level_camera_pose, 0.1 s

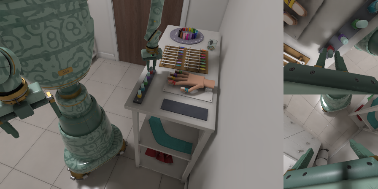R -311 427 293, 0 100 0, 81 0 59, 110. L 54 635 825, 0 100 1, -98 0 -19, 25. Base. Camera 1486, 0 72 69, 100 0 0
R422607323500600500581500559110 L513659456500600501402500481025 B500500500

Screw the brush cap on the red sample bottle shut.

L513659456501600500425501434025
